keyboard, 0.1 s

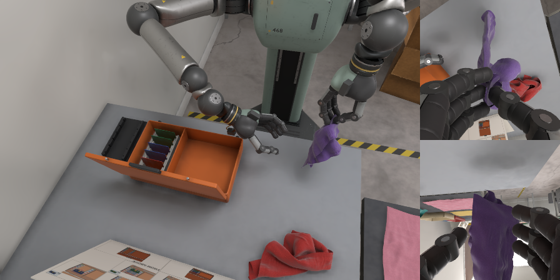R 137 740 481, 81 53 -25, 30 0 95, 50, tips 0 -35 145, 23 33 147, 0 33 147, -23 33 147. L 266 594 448, -15 98 -11, 66 1 -75, 0, tips 0 7 144, 23 -7 145, 0 -11 147, -23 -6 145. Base. Camera 896, -7 83 55, 100 9 0

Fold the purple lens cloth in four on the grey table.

R> f1 s1 x1 L> q4 x1
